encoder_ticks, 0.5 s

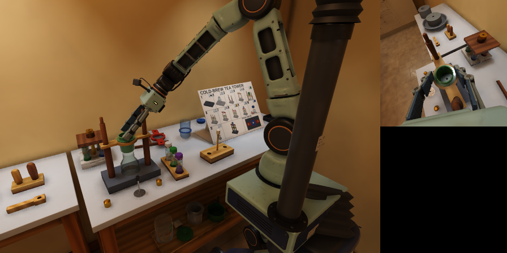R joints -11 16 11 115 59 38 78, 463 333 950, 15 67 -73, 98 -22 0, 64. Torso joints 246. Base. Camera -260 537 1278, 76 -51 -40, -56 -83 -1
1922,2230,2169,3361,2724,2482,2940,64,246,0,0,2048

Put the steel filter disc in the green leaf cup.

1912,2161,2168,3358,2678,2542,2999,64,246,0,0,2048
